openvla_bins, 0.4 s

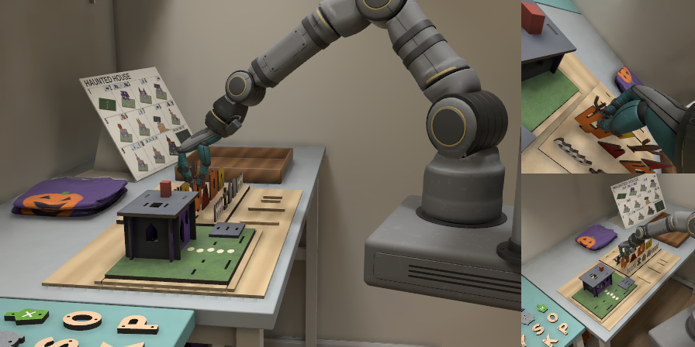R -134 16 1319, 1 97 23, -99 -3 16, 0, tips 13 31 104, 17 43 106, 4 45 105. Base. Camera 415, -1 -97 -23

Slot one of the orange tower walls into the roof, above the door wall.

127 94 112 128 128 128 0 128 128 128 128 128 128 128 128 128 128 128 128
